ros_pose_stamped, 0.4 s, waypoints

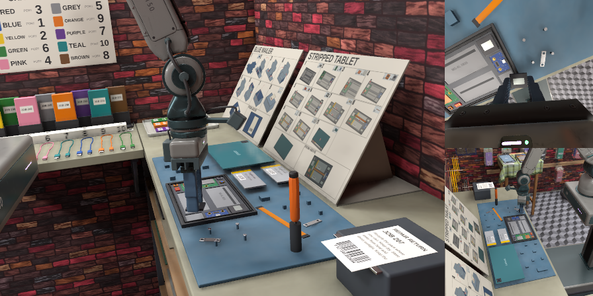R 476 -17 54, -2 -5 -100, -29 -96 5, 33. Base. Camera 406 -747 359, 17 95 -28, 98 -19 -8
pose: {position: {x: 0.4756, y: -0.0172, z: 0.0544}, orientation: {x: 0.989, y: -0.145, z: -0.005, w: 0.025}}
gripper: {position: 0.0334}
base: {forward: 0.0000, left: 0.0000, turn_left: 0.000}

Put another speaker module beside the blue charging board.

pose: {position: {x: 0.4752, y: 0.0107, z: 0.0386}, orientation: {x: 0.999, y: 0.026, z: 0.000, w: 0.034}}
gripper: {position: 0.0304}
